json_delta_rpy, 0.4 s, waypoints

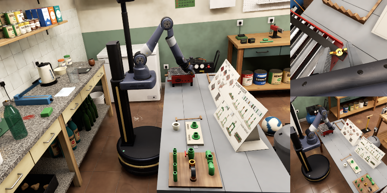R 508 156 150, 45 53 -71, 77 -64 1, 35. Base. Camera 392 -1846 914, -16 88 -44, 99 12 -10

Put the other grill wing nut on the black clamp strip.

{"arm": {"position": {"x": -2.5, "y": 1.1, "z": 2.4}, "rotation": {"roll": 0.0, "pitch": 0.1, "yaw": 0.0}, "grip": 0.45}, "base": {"forward": -0.2, "left": 0.2, "turn_left": 0.0}}
